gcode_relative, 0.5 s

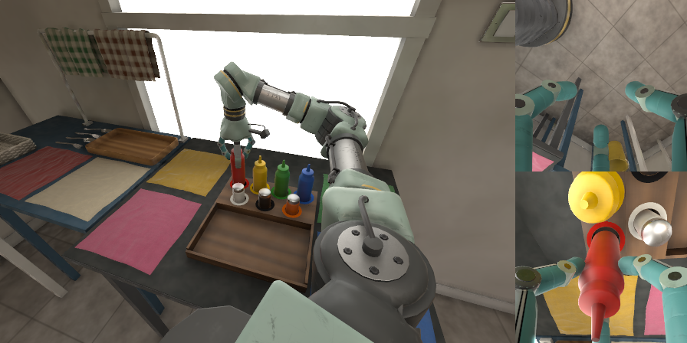R 448 -494 143, 6 -6 -100, 30 95 -4, 40, tips 0 -27 146, 25 14 146, -25 15 146. L 420 300 199, 0 0 -100, 0 100 0, 58, tips 0 37 146, 32 -19 147, -32 -19 147. Base. Head -55 38. Camera 75 -72 528, 45 -65 -62, -82 -57 0

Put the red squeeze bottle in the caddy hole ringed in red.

T1 G91 G1 X-0.4 Y0.3 Z-11.0 A0.0 B0.0 C0.0 S25.5
T2 G91 G1 X0.0 Y0.0 Z0.0 A0.0 B0.0 C0.0 S57.5
